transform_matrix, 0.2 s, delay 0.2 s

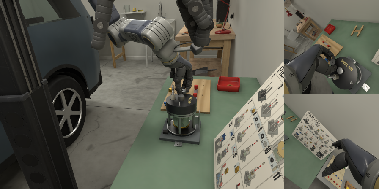R 369 -393 1248, 0 0 -100, 100 0 0, 96, tips 15 -12 123, 21 106 124, 4 106 125, -13 107 122, -28 104 102. L 449 22 993, 0 0 -100, -54 -84 0, 20, tips 15 -27 124, 24 -62 126, 6 -63 126, -10 -41 66, -21 -39 59. Base. Camera 387 -644 1288, -11 90 -42, 99 8 -8
right matrix: 0.000 1.000 -0.003 0.369 1.000 0.000 0.002 -0.393 0.002 -0.003 -1.000 1.248; gripper: 0.096; thumb: 0.015 -0.012 0.123; index: 0.021 0.106 0.124; middle: 0.004 0.106 0.125; ring: -0.013 0.107 0.122; little: -0.028 0.104 0.102
left matrix: 0.839 -0.544 0.004 0.449 -0.544 -0.839 0.001 0.022 0.003 -0.003 -1.000 0.993; gripper: 0.020; thumb: 0.015 -0.027 0.124; index: 0.024 -0.062 0.126; middle: 0.006 -0.063 0.126; ring: -0.010 -0.041 0.066; little: -0.021 -0.039 0.059
base: 0.000 0.000 0.000

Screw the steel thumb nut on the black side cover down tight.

left matrix: 0.769 -0.640 0.002 0.450 -0.640 -0.769 0.001 0.022 0.001 -0.003 -1.000 0.993; gripper: 0.003; thumb: 0.016 -0.040 0.121; index: 0.023 -0.059 0.124; middle: 0.006 -0.058 0.123; ring: -0.010 -0.041 0.063; little: -0.021 -0.039 0.056
